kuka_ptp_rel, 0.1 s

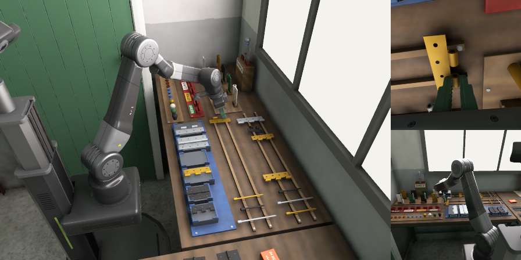R joints -36 40 80 -15 47 -133, 598 258 21, 30 -2 -95, 5 100 0, 11. Torso joints 359. Base. Camera 279 -835 881, 13 76 -64, 98 -18 -2

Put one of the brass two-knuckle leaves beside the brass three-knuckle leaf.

PTP_REL {A1 0.00, A2 -0.59, A3 -0.51, A4 0.25, A5 1.07, A6 -0.37}
GRIP(0.0)
